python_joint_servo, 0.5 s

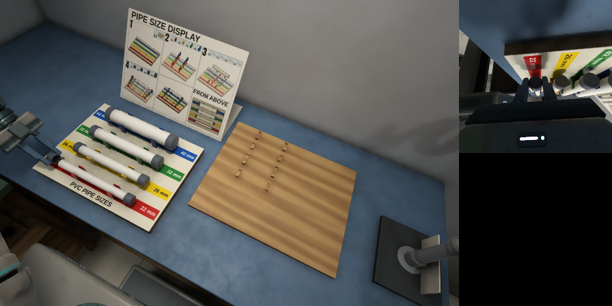R joints -60 62 6 71 -24 90 -17, 351 405 863, 1 -72 -70, 100 1 0, 27. Torso joints 536. Base. Camera 209 -159 1493, 53 17 -83, 43 -90 9
arm.servo_j([-1.039, 1.085, 0.104, 1.243, -0.412, 1.577, -0.291])
arm.gripper.move(0.027)
torso.move(0.536)
base.move(0.000, 0.000, 0.000)

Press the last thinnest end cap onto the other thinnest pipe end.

arm.servo_j([-1.034, 1.084, 0.103, 1.274, -0.415, 1.541, -0.282])
arm.gripper.move(0.001)
